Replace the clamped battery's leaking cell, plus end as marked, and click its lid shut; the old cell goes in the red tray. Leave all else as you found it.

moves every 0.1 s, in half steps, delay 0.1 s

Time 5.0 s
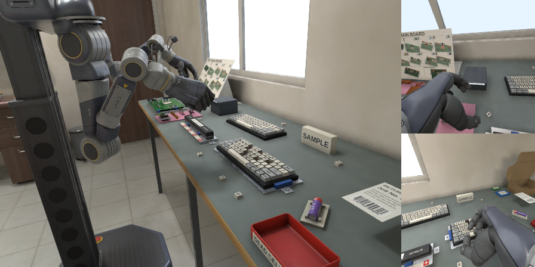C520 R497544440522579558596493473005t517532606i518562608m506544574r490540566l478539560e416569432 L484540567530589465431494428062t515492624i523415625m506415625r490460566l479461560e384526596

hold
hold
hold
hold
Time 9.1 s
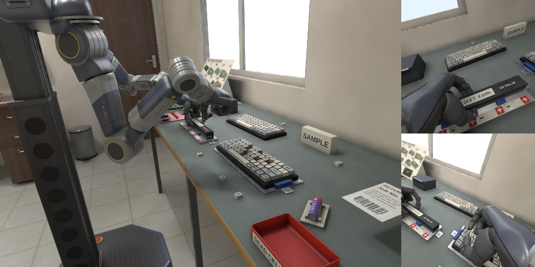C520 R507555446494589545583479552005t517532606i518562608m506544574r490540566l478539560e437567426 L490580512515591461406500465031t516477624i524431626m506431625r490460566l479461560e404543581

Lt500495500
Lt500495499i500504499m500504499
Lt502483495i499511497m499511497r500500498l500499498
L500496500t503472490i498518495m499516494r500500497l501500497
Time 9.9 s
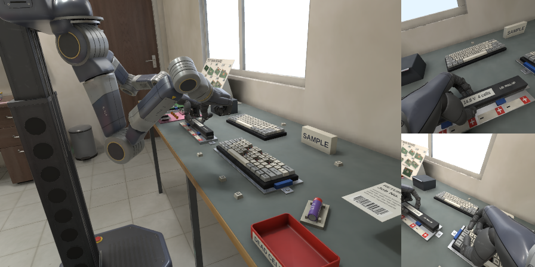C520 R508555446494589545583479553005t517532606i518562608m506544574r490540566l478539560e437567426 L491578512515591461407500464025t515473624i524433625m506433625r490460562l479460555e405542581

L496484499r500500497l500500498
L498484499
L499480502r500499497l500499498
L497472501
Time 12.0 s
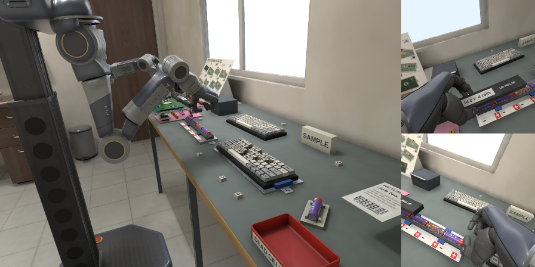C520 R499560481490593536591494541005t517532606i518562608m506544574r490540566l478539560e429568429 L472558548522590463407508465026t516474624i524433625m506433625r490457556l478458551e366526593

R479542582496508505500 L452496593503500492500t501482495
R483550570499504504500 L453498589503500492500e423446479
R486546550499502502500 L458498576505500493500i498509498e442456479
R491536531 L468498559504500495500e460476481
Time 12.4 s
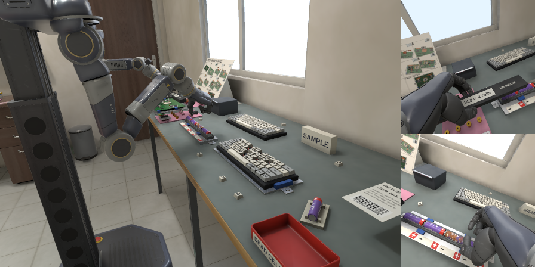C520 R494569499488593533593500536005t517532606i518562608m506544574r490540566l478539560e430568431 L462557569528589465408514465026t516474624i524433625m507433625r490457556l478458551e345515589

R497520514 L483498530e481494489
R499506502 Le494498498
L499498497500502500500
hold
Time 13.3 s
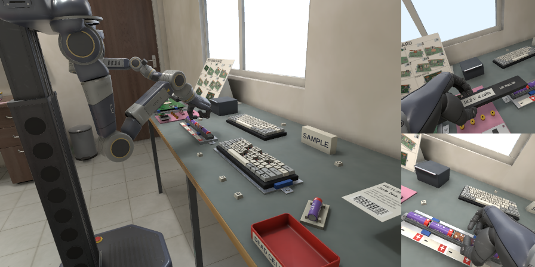C520 R493574504488594533593500536005t517532606i518562608m506544574r490540566l478539560e428568430 L458557577529589466408517465026t515474624i523433626m507433625r490457556l478458551e340512586

hold
hold
hold
R501512498
R501526496502502501500
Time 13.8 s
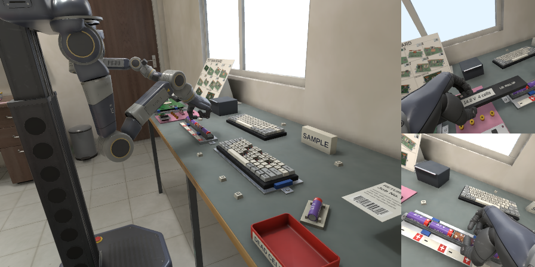C520 R493574504488594533593500536005t517532606i518562608m506544574r490540566l478539560e428568430 L458557577529589466408517465026t515474624i523433626m507433625r490457556l478458551e340512586

R501534496
R501532498
R499528497500500500500
R499522497
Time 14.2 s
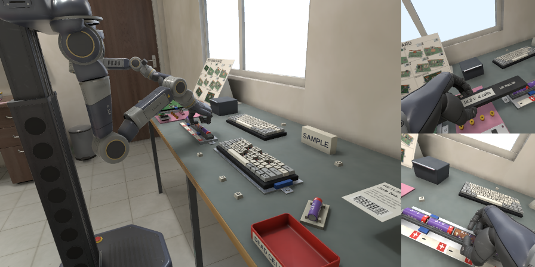C520 R494581504487593534594500535005t517532606i518562608m506544574r490540566l478539560e424569429 L458557577529589466408517465026t515474624i523433626m507433625r490457556l478458551e340512586

R499516497
R499510497
hold
R501504498
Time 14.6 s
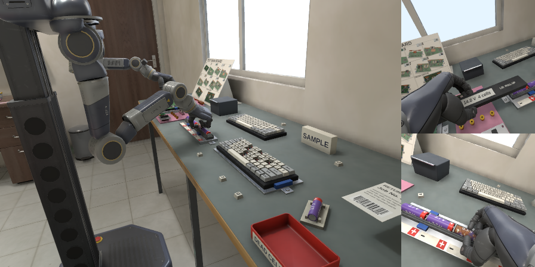C520 R494584504488593534594500535005t518532606i518561608m506544574r490540566l478539560e423569428 L458557577530589466408517465026t515474624i523433626m507433625r490457556l478458551e340512586

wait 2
Ri501495500
hold
Rt500501500i500499500
Rt500511495i501492495m500500498r500500498l501501499
Rt502521488i504483488m500500497r500500497l501500497
Rt503527483i505477483m500500497l501500497
Rm500500497r500500497l501500497
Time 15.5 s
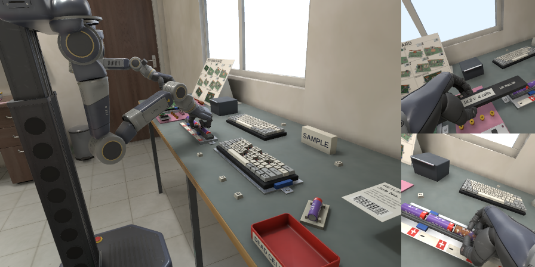C520 R494584504488593534594500535005t518532606i518560608m506544572r490540564l479539558e423569428 L458557577530589466408517465026t515474624i523433626m507433625r490457556l478458551e340512586

Rm500500497r500500497l501500497
Rm500500497
R498502499m500500497r500500497l500500498
R498500499
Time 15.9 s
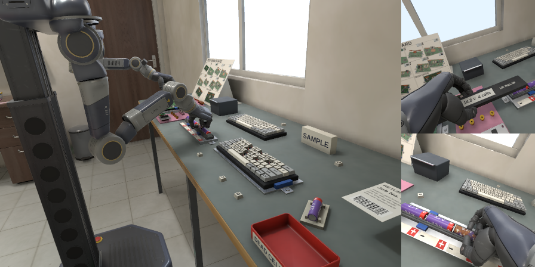C520 R494584504488593534594500535005t518532607i519561608m506544569r490540561l479539555e423569428 L458557577530589466408517465026t515474624i523433626m507433625r490457556l478458551e340512586

R498498499t503527482i505476482m500500497r500501497l500501498
R498496499 Lt500483495m499507497
R498494499m500500497l500501498
R499492497t502523485i504479485m500500497r500501498
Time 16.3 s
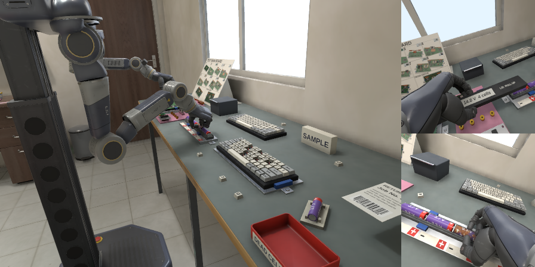C520 R494584504487593534594500535005t518533607i518561609m506544565r490540558l479540552e423569429 L458557577529589466408517465026t515474624i523433626m506433625r490457556l478458551e340512586

Rt502522486i504480486m500501498l500501499
R501490498t503524483i505478483r499501499
R500488500t503526481i505476481r499502499l500501499
R499488497
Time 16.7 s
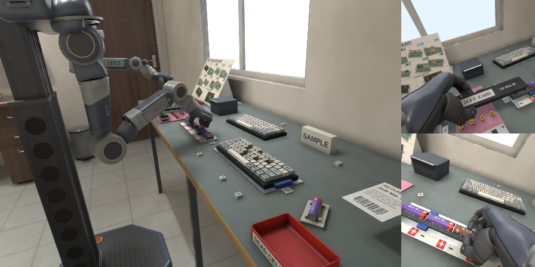C520 R494583504487593534594500535005t518533608i518561609m506545563r490541556l478541551e423569429 L458557577529589466408517465026t514474624i523433626m506433625r490457556l478458551e340512586

R499488497
R499488497
R499484497
R499488497
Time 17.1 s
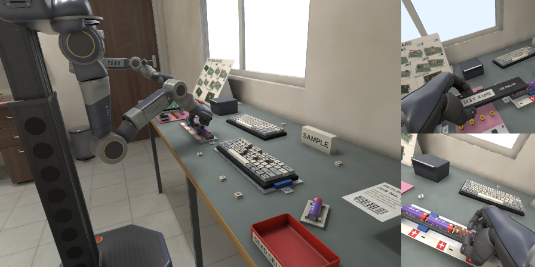C520 R494581504488593534594500535005t518533608i518561609m506545563r490543556l478542551e424569429 L458557577529589466408517465026t514474624i523433626m506433625r490457556l478458551e340512586

R499496497t503525482i505477483
Rt503521486i504481487m500501499r500501499l500501499
Rt502517489i503484490m500501498r500501498
Rt501514492i503488493r500501499
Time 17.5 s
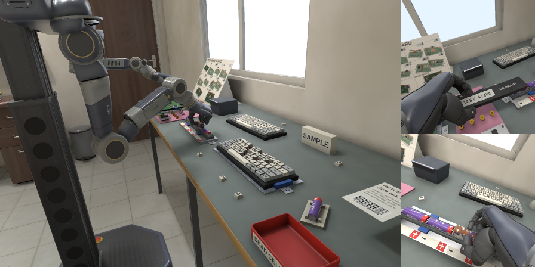C520 R494580504488593534594500535005t519533608i518561609m506545562r490543555l478542550e425569429 L458557577529589466408517465026t514474624i523433626m506433625r490457556l478458551e340512586

R499484496t500513492
R500458494t500512493i502489494m500500501r500500501l500499501
R500432481499504496500t500511494i500490494
R503418461499508491500 Lt503483495
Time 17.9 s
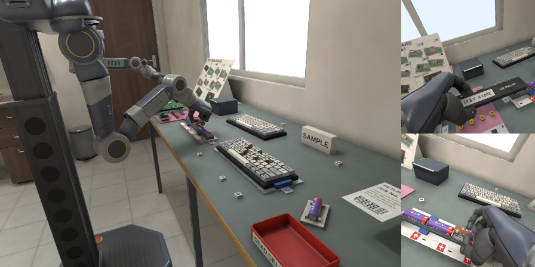C520 R494574503488593534594499535005t518533607i520561609m506546562r490543555l478542550e428568430 L458557577529589466408517465026t514474624i523433626m506433625r490457556l478458551e340512586

R508420437497512484500i501489493
R511434417497518480500t501513493i501487492l501500500 L499498497
R512458402494520476500t502515491i502486491
R514482397490522475500t502517490i503484490
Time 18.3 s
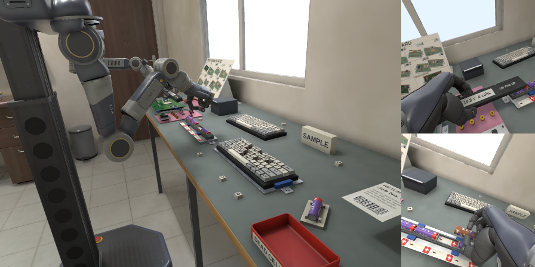C520 R496560491501594533596490526005t518533607i518561609m506546562r490543555l477542550e428568430 L458557577529589466408517465026t515474624i523433626m506433625r490457556l478458551e340512586

R514496395488522474500t502519489i504483489
R515498393488522474500t503520487i503481487
R517500393489522477500t502517490i503485490
R517500393488522479500t501512493i503489493m500500499r500500499
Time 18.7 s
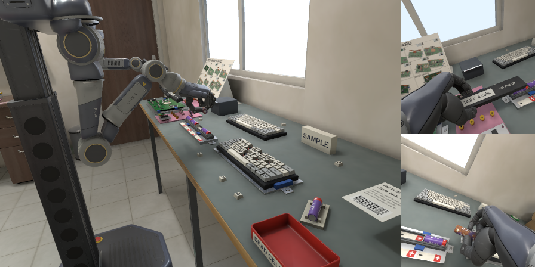C520 R501557465527594522595471510005t519533607i518561609m506546562r490543556l478542550e407568426 L458557577529589466408517465026t515474624i523433626m506433625r490457556l478458551e340512586

R517500393487522483500i501489494
R517500393490522488500t500514492i497487492m500499500
R519500394491522490500t501515491i500486491r500500501
R519500394489522494500t501515492i502486492m500500501
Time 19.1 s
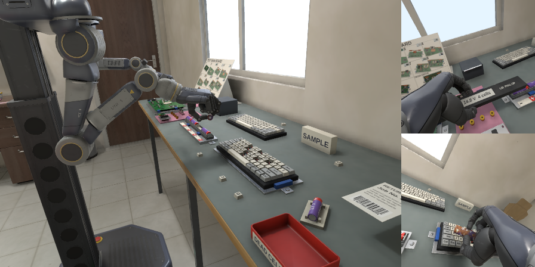C520 R505557444539592510592461499005t518533607i518561609m506545562r490543555l478542550e399566427 L458557577529589466408517465026t515474624i523433626m506433625r490457556l478458551e340512586

R519500394489522496500t501516491 Lt501483495m500508498
R519500394491520497500t501515491
R519500392492520497500t501516491i503486491
R519498392494520498500t501518490i503484490
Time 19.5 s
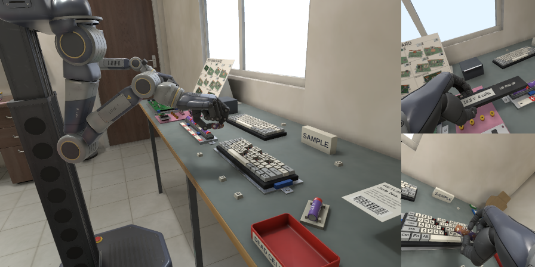C520 R511557418543590495589457486005t519533607i518561609m506545562r490543556l478542550e403567431 L458557577529589466408517465026t515474624i523433626m506433626r490457556l478458551e340512586

R519500392494520498500t502519488i504482489
R519500392496520499500t502520488i504482488
R519498392502518501500
R519498392506518502500i504481488
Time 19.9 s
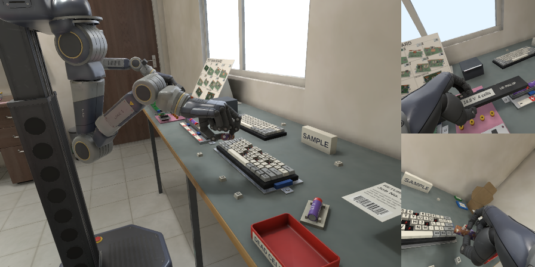C520 R515557397543590487586456476005t518533607i518561609m506545563r490543556l478542550e412568432 L458557577529589466408517465026t515474624i523433626m506433626r490457556l478458551e340512586

R520498390511518504500t501518489i504483489
R520498390517516506500t501520488i504481488
R521500388523514506500
R521502388527514508500t501520487e600470440
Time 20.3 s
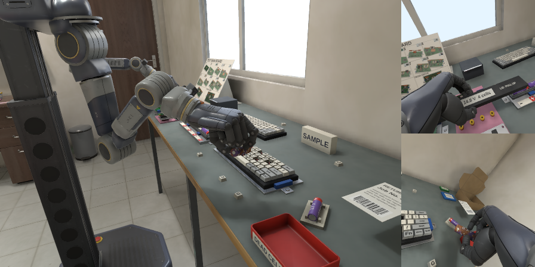C520 R520557371537592492584463460005t519533607i518561609m506545563r490543556l478542550e439566425 L458557577529589466408517465026t515474624i523433626m506433626r490457556l478458551e340512586

R518508390529514508500
R518518390529514508500
R519530394528512506500
R517542400526512505500
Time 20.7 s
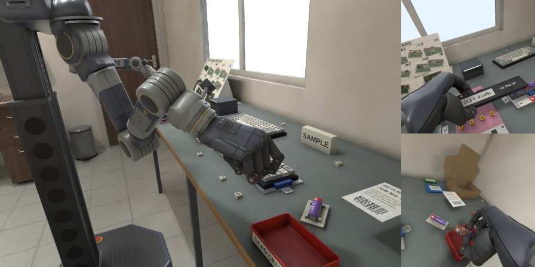C520 R524560350532595507581477446005t518533607i519561609m506545563r490543556l478542550e453559414 L458557577529589466408517465026t515474624i523433626m506433626r490457556l478458551e340512586

R513546416524510504500
R510540436518508502500
R505528462510506501500
R501512485
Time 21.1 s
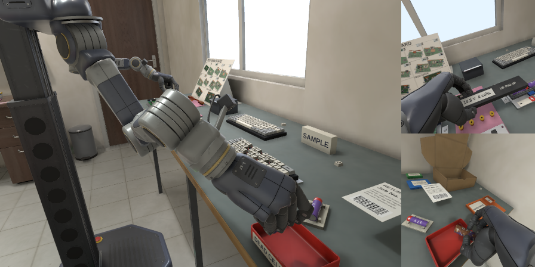C520 R528569331530592524578491438005t518533607i519561609m506545563r490543556l478542550e461549399 L458557577529589466408517465026t515474624i523433626m506433626r490457556l478458551e340512586

Rt502518489i503483489
R499498502t501514492i502487492m500500499r500500499
Rt500510495i501491495
R502504505499502504500
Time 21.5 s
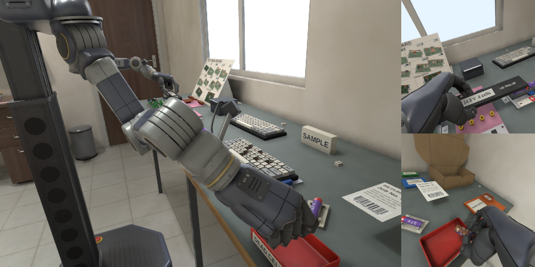C520 R528570330530593524577491437005t519533607i518561609m506545562r490543556l478542550e461549399 L458557577529589466408517465026t515474624i523433626m506433626r490457556l478458551e340512586

R507514515495502509500
R516524527493502514500m500500501
R521532537491502520500
R521538535491500520500
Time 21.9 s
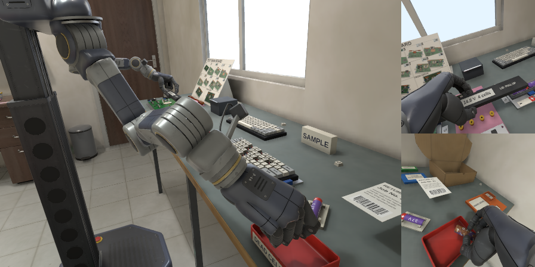C520 R530575334522596520577495436005t518533607i518561609m506545562r490543555l478542550e462551403 L458557577529589466408517465026t515474624i523433626m506433626r490457556l478458551e340512586

R513544524493500513500
R505544510497500508500
R501536503
R500526500
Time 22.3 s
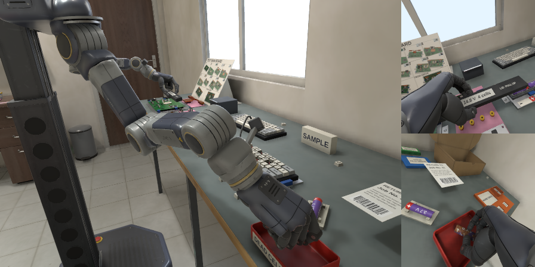C520 R533584338513598516577500436005t518533607i518561609m506545563r490543555l478542550e461553406 L458557577529589466408517465026t515474624i523433626m506433626r490457556l478458551e340512586

R497522501
R497514501
hold
hold
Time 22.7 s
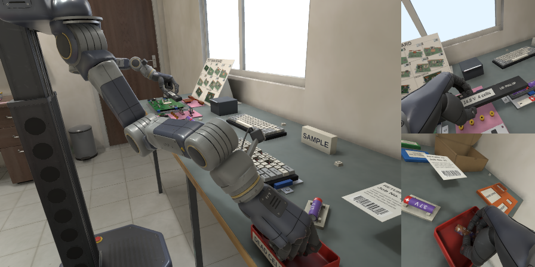C520 R533588338513598516577500436005t518533607i518561609m506545563r490543555l478542550e460553406 L458557577529589466408517465026t515474624i523433626m506433626r490457556l478458551e340512586

Rt500508496i501493496
Rt500503499i500498499
Rt500499500i500501500
R498500499t500498500i500502500
Rt500496500i500504500
Rt500495501i499505500
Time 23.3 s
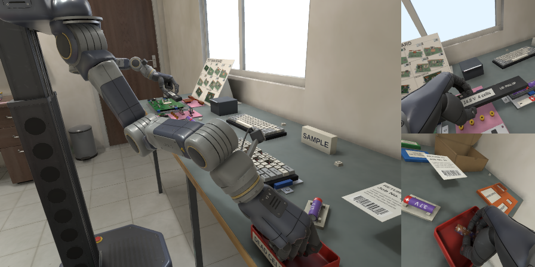C520 R533588338513598516577500436008t518531607i518563609m506545563r490543555l478542550e460553406 L458557577529589466408517465026t515474624i523433626m506433626r490457556l478458551e340512586

Rt499495500i499506500m500499505r500498504l501498502
Ri499504499m500498507r500499503l501498505
Ri500502499m500498507r500498507l500499504
Rt500499499m500500506r500499504l500499506
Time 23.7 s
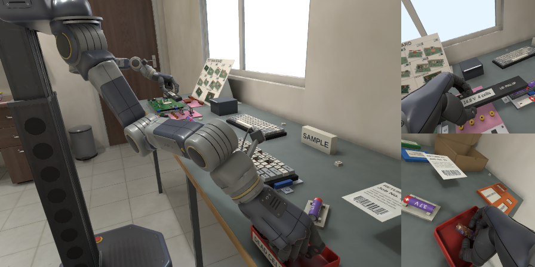C520 R533588338513598516577500436015t517526607i517568608m506543569r490542559l479540554e460553406 L458557577529589466408517465026t515474624i523433626m506433626r490457556l478458551e340512586

R498496499m500500505
R498478499r500500502l501499504
R498456499r500500502
R501440504498500499500r500500502
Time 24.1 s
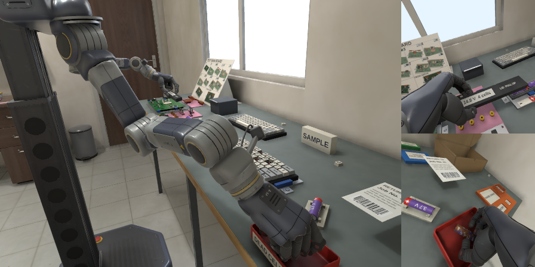C520 R533584338513598516577500436015t517526606i517568608m506543574r490541564l479539559e461553406 L458557577529589466408517465026t515474624i523433626m506433626r490457556l478458551e340512586

R504430508494500498500r500500502
R511420517486500497500
R518414528478500496500
R523418538472500496500r500500501
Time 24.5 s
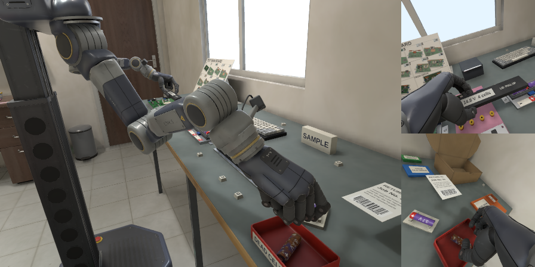C520 R536567341515599505577492436015t517526606i517568608m506543574r490541565l479539559e463552408 L458557577529589466408517465026t515474624i523433626m506433626r490457556l478458551e340512586

R528430546468500495500
R538460554465498498500
R544494560465498502500
R543536558468500506500
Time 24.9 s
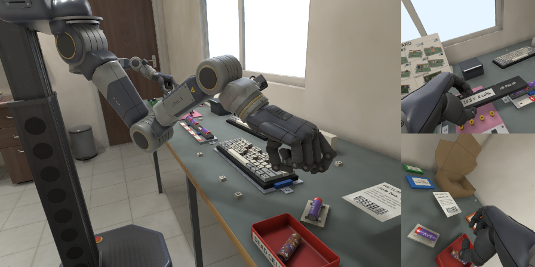C520 R544558352516597480577475442015t517526606i517569608m506543574r490541566l479539559e461555416 L458557577529589466408517465026t515474624i523433626m506433626r490457556l478458551e340512586

R538568550471500509500
R530572536478500509500
R518556526483500507500
R508530513
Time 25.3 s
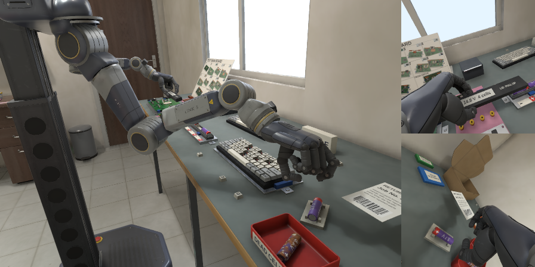C520 R550570360511593464579470446015t517526606i517569608m506543574r490541566l479539559e458559421 L458557577529589466408517465026t515474624i523433626m506433626r490457556l478458551e340512586

hold
hold
hold
hold
R503514499500498500500
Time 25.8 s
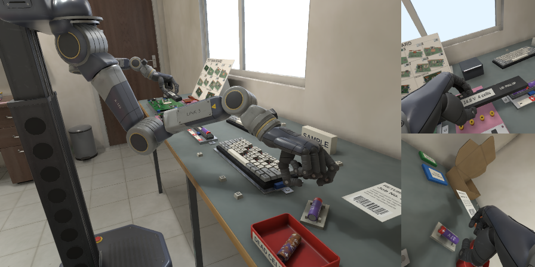C520 R551573361510592462579469447015t517526606i517569608m506543574r490541566l479539559e456559422 L458557577529589466408517465026t515474624i523433626m506433626r490457556l478458551e340512586

R506532500
R508542501500498500500
R511544500
R510540497
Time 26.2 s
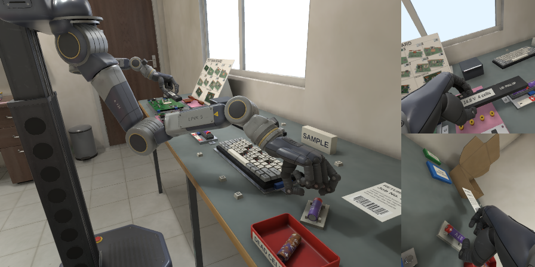C520 R553581361511592462580469448015t517526606i517569608m506543574r490541566l479539559e456560422 L458557577529589466408517465026t515474624i523433626m506433626r490457556l478458551e340512586

R506532496
R504522495
R502516494
hold
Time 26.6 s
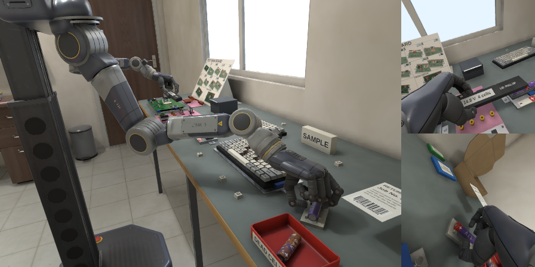C520 R554587360511592462580469448015t517526606i517569608m506543574r490541566l479539559e456560422 L458557577529589466408517465026t515474624i523433626m506433626r490457556l478458551e340512586

hold
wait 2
Rt500504500i500496500
R500500500t500505500i500495500 Lt501484496m500509497
hold
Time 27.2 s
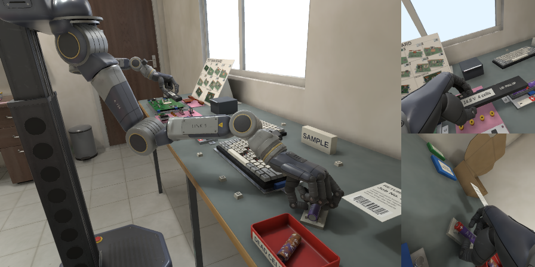C520 R554587360511592462580469448013t517527606i517567608m506543574r490541566l479539559e456560422 L458557577529589466408517465026t515474624i523433626m506433626r490457556l478458551e340512586

Ri500495500
R498498499i500495500
Rt500501500i500495500
Rt500502500i500495500
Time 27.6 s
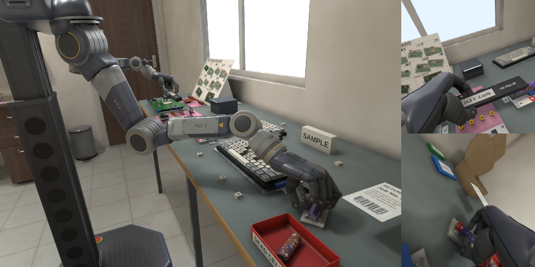C520 R555587360511592462580469448006t517531606i518560608m506543574r490541566l479539559e456559422 L458557577529589466408517465026t515474624i523433626m507433625r490457556l478458551e340512586

Rt500504500i500499500
Rt501502499i501497498
Rt501506497i501493496m500500497r500500497l500501498
Rt501508495i502490494l501500497
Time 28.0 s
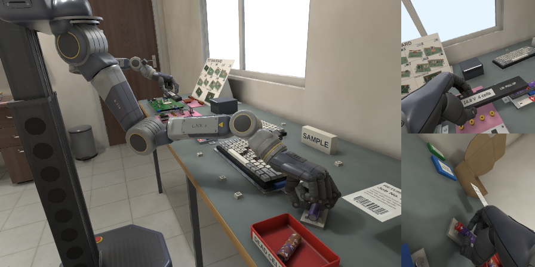C520 R555587360511592462580469448005t518531607i518560608m506543574r490541566l479539559e456559422 L458557577529589466408517465026t515474624i523433626m507433625r490457556l478458551e340512586

Rm500500497l501500497
Rt501510495i502489495m500500497r500500497l501500497
Rm500500497
R498498499m500500497r500500497l500500498
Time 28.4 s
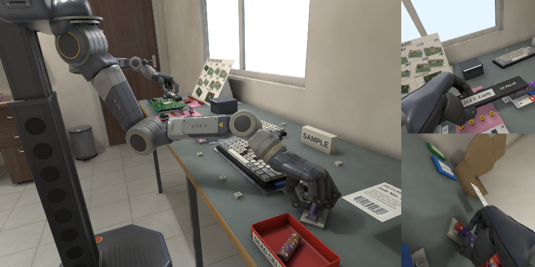C520 R555587360511592462580469448005t518532607i518560608m507543569r491541561l479539555e456559422 L458557577529589466408517465026t515474624i523433626m507433625r490457556l478458551e340512586

R498482499m500500497r500500497l500500498
R497462501500498500500
R495450509498490499500m500500497r499501497l500501498
R489448517499484497500
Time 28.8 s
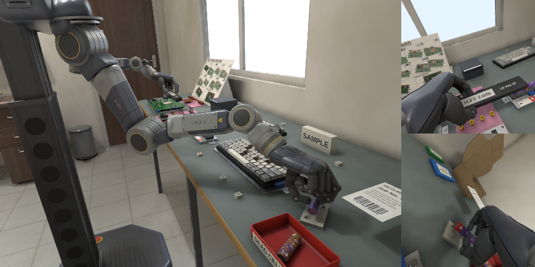C520 R554582361512592462581469449005t518531607i518560609m507543566r491540559l479539553e456559422 L458557577529589466408517465026t515474624i523433626m507433625r490457556l478458551e340512586

R484454528501476498500
R480460538501468498500m500501498r500501499l500501499
R479464541501464498500
R477466541501462498500
